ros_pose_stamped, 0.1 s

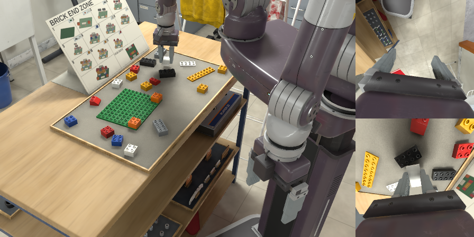R 84 -602 59, 0 0 -100, 79 -61 0, 31. L 316 265 259, 0 0 -100, 0 100 0, 94. Base. Camera 713 592 832, -39 -68 -62, -87 49 1
right_pose: {position: {x: 0.0839, y: -0.6017, z: 0.0588}, orientation: {x: 0.897, y: 0.443, z: -0.003, w: 0.001}}
right_gripper: {position: 0.0307}
left_pose: {position: {x: 0.3163, y: 0.2651, z: 0.2591}, orientation: {x: 0.000, y: -1.000, z: -0.001, w: 0.000}}
left_gripper: {position: 0.0940}
base: {forward: 0.0000, left: 0.0000, turn_left: 0.000}

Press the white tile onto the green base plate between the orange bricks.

right_pose: {position: {x: 0.1217, y: -0.5604, z: 0.0633}, orientation: {x: 0.908, y: 0.419, z: 0.001, w: -0.002}}
right_gripper: {position: 0.0212}
left_pose: {position: {x: 0.3163, y: 0.2650, z: 0.2592}, orientation: {x: 0.000, y: -1.000, z: 0.000, w: 0.000}}
